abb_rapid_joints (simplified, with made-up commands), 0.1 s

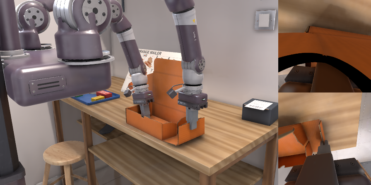R joints -1 49 37 76 -2 18 4, 455 -184 68, -1 -1 -100, -2 -100 1, 2. L joints -8 59 42 60 40 23 -31, 464 78 15, -1 -25 -97, -3 -97 25, 0. Torso joints 853. Base. Camera -214 -734 428, 60 76 -26, 78 -63 -3
T_ROB_R: MoveAbsJ [-1.1,48.5,37.3,76.2,-1.8,18.4,4.0], v10, fine, tool0;
T_ROB_R: g_MoveTo 1.9;
T_ROB_L: MoveAbsJ [-7.6,58.9,41.7,59.7,39.6,23.1,-31.2], v10, fine, tool0;
T_ROB_L: g_MoveTo 0.0;
Set_torso [852.9];
Set_base [0.0,0.0,0.0];

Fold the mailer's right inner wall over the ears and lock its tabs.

T_ROB_R: MoveAbsJ [-2.2,45.0,36.8,78.5,0.7,20.1,2.9], v150, fine, tool0;
T_ROB_R: g_MoveTo 0.0;
T_ROB_L: MoveAbsJ [-7.7,60.3,41.6,58.7,40.0,23.3,-31.5], v60, fine, tool0;
Set_base [0.0,0.1,0.0];
